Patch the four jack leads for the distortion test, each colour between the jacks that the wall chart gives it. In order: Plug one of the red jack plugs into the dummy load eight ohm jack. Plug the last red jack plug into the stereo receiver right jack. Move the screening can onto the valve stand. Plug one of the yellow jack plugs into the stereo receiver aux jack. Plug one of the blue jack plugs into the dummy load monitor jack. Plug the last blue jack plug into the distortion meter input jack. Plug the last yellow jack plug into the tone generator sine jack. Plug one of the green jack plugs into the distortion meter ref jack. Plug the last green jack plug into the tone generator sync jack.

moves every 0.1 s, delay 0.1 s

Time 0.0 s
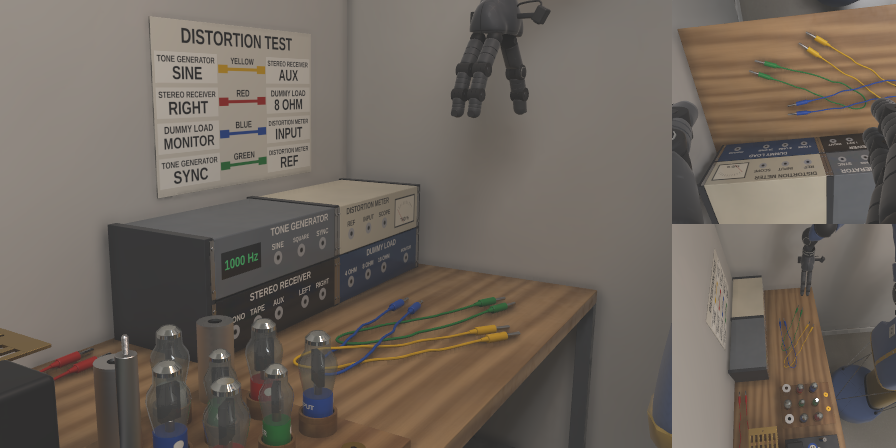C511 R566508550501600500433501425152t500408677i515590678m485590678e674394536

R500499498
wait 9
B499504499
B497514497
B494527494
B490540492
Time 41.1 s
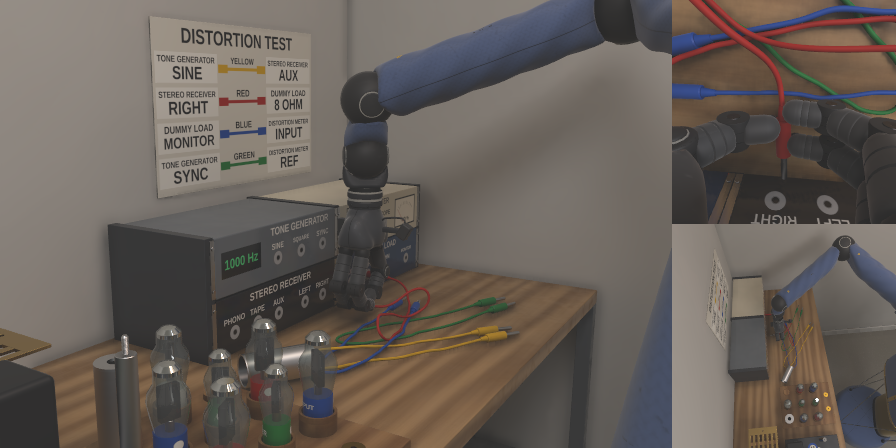C511 R513595543500600500450500414003t500485658i515508660m485514659e613466532

hold
hold
R499498498
R498498498
hold
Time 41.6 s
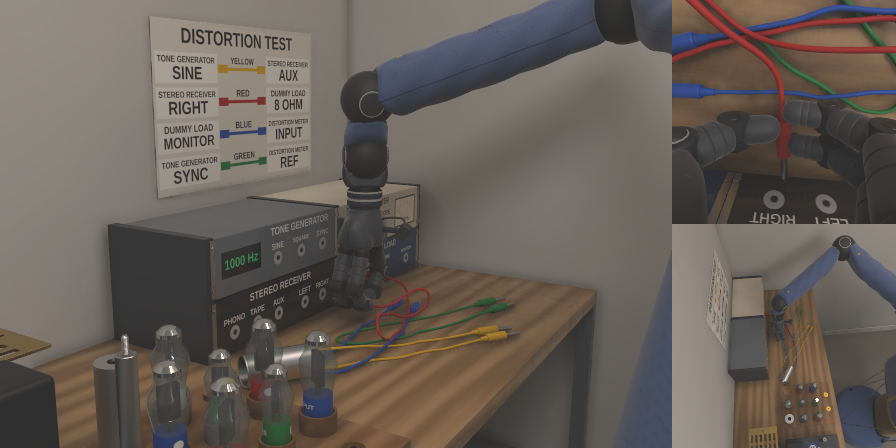C511 R513595543500600500450500414003t500485658i515508660m485514659e612466532

R500499499
hold
hold
hold
R497497500500504500500e494499499
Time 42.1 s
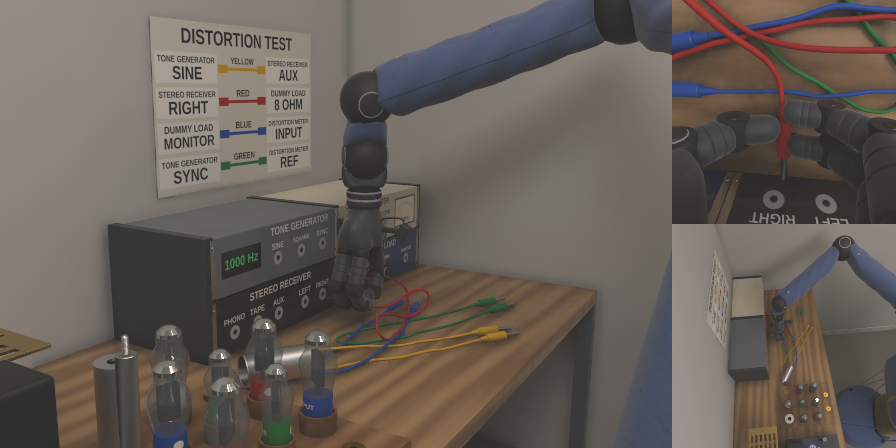C511 R512595543500600500450500414003t500485658i515508660m485514659e612466532

R494496503500507500500e492500499
R493496504500507500500
R494497504500507500500
R494498503
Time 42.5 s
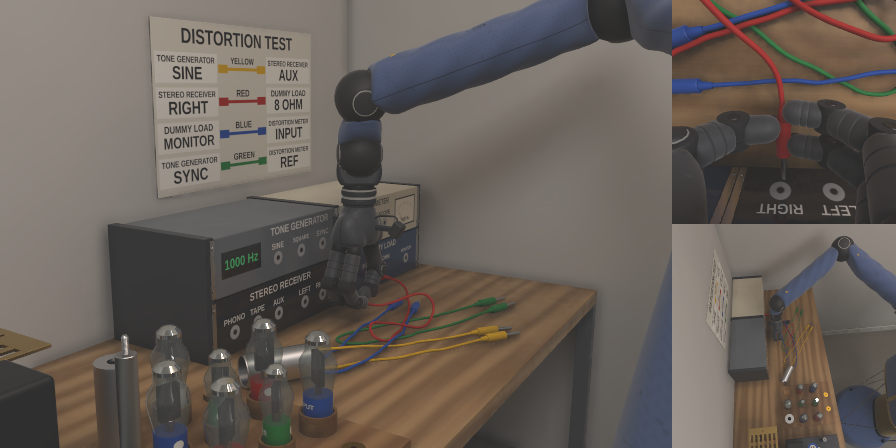C511 R510594544500600500442500418003t500485658i515508660m485514659e610466531

R494498502
R494498502
R495498502
R496498501
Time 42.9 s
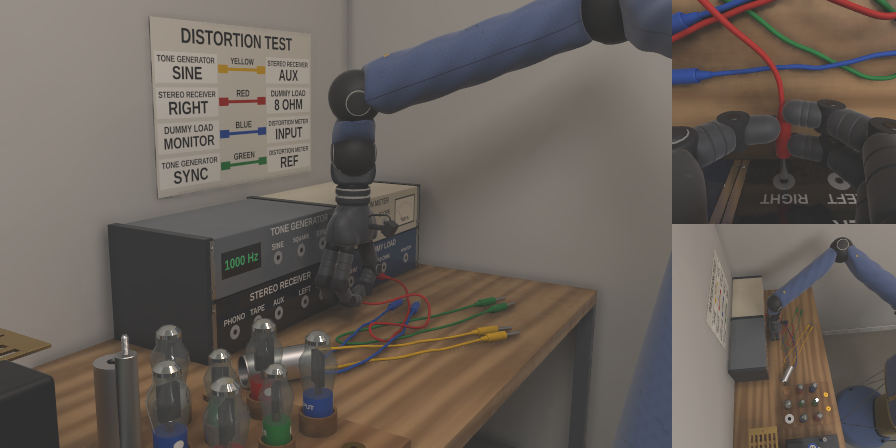C511 R508594546500600500440500420003t500485658i515508660m485514659e608466531

R496498501
R496498501
R497498500
R498498499
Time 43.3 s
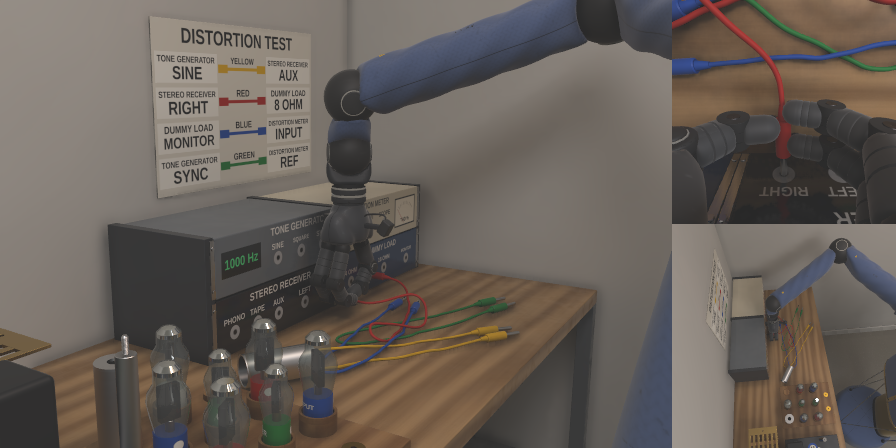C511 R506594547500600500440500420003t500485658i515508660m485514658e606467531

hold
R500498499
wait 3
R497496500t500519488i500484490m500485492
R494495502t500520487i500483490m500484492
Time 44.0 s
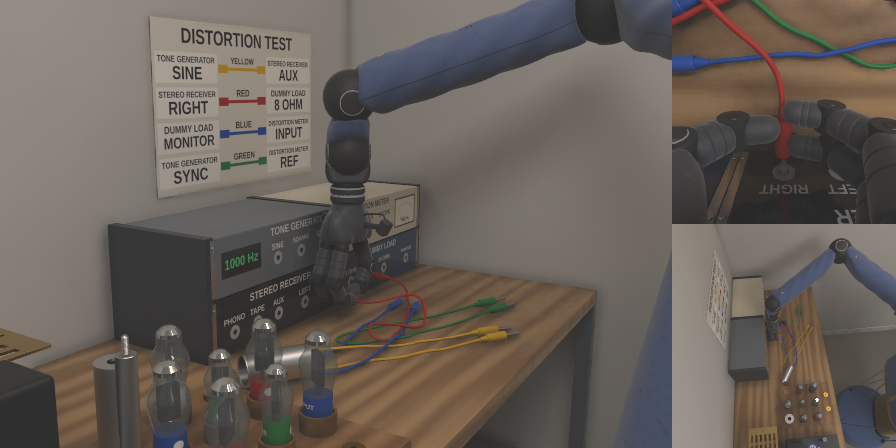C511 R506594548500600500440500420003t500485658i515508660m485514659e605467531

R492496503
R491497503501501500500t500520487i500482490m500483491
R491498504502501501500
R490498505502500502500
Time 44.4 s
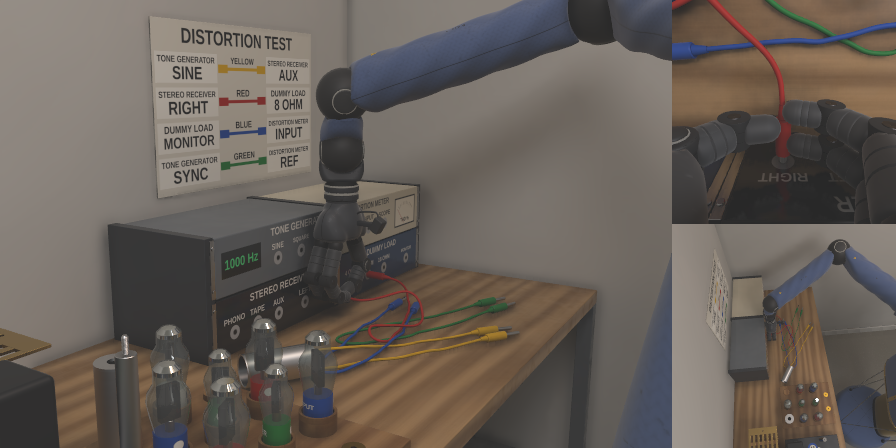C511 R503594549500600500440500420002t500486658i515508660m485513660e602467530

R489498506502500503500t500521486i500482489m500483490
R488498507
R490497506
R491497505
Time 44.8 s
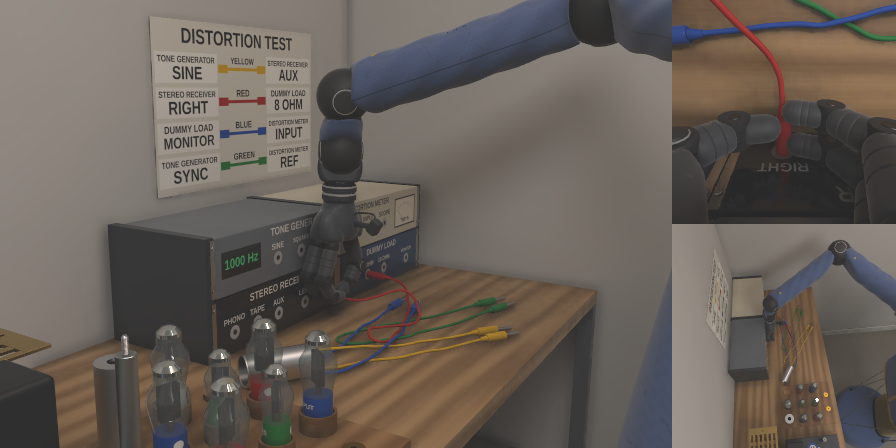C511 R501594550497600502440500420002t500486658i515508660m485513660e602468531

R495497503e494499499
R499497500499501499500e498497499
R500497499
hold
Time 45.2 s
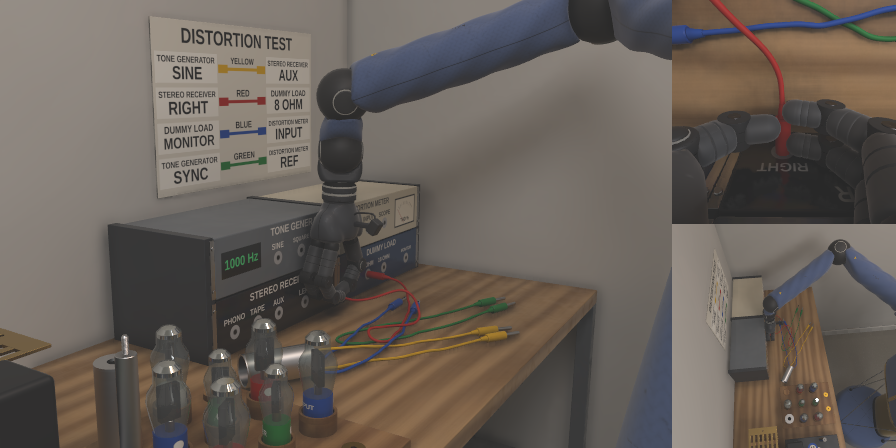C511 R501594550497600502440500420002t500486659i515508660m485513660e602467530

hold
R499497499t500518488i500485491m500486491
Rt500503497i500502498m500500497
R499497499499501498500t500485501i500516501m500516501
R500496499t500477503i500522502m500518502
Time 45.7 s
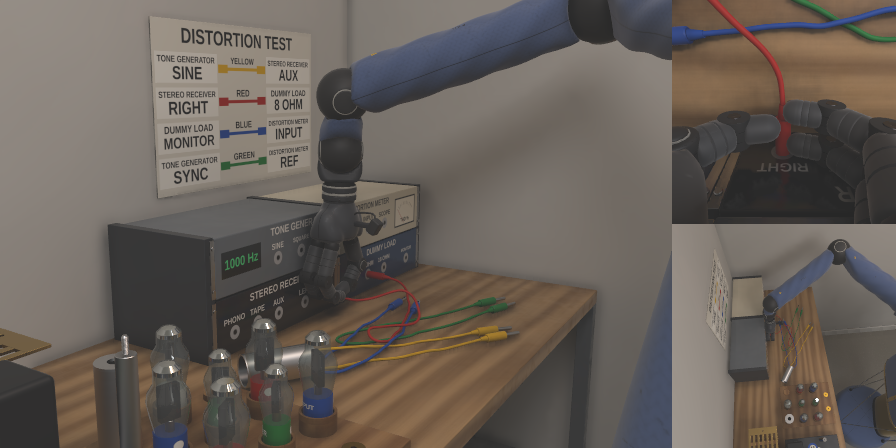C511 R501594550497600502440500420004t500485658i515510660m485514659e602466530

R501492498t500476503i500526502m500523502
R503485497t500488501i500516501m500519501
R507477492t500497499m500514500
R511472487498502498500i500502500m500504500
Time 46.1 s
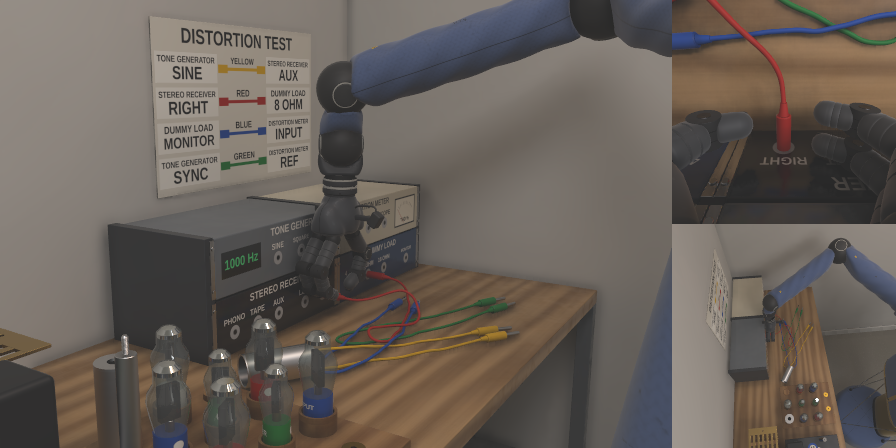C511 R502591550498600501440500420050t500462661i515534662m485536662e603465530

R517469479496506495500m500497500
R519470471494510493500m500494500e500484496
R513477466490518491500e489480493
R505486465487526490500e479483492
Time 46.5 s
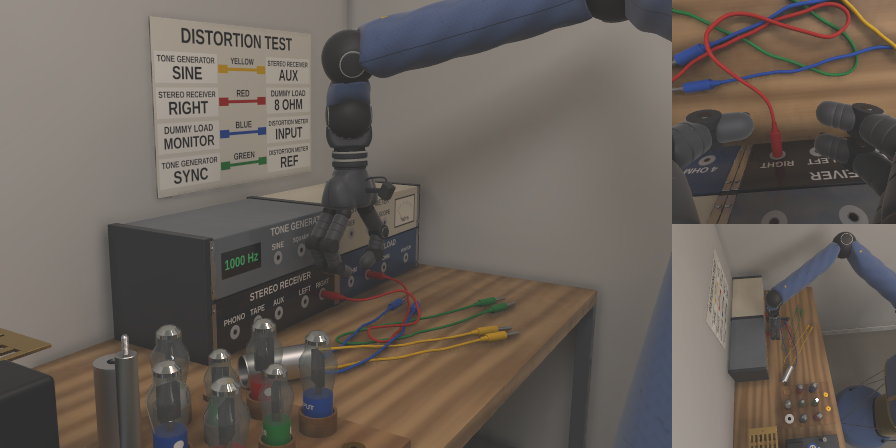C511 R509577540504600494431499428051t500463660i515535662m485537662e607458529

R498494468485529491500e480494495
R495498471484530493500e491511502
R494501471483530495500e503526508
R493503472483530497500e517536512
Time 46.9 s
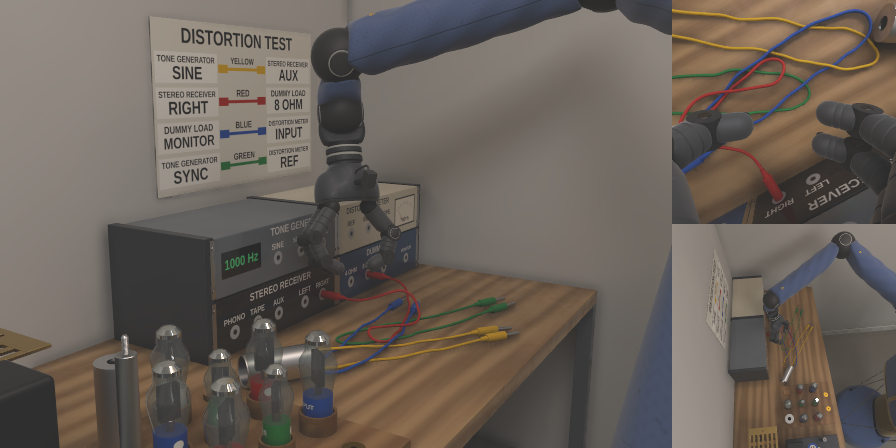C511 R508575526508595470407497464050t500463660i515535662m485536662e603455528

R493505472483531499500e530543514
R493505472483530502500e541545513
R493505472483530504500
R494504471483530506500
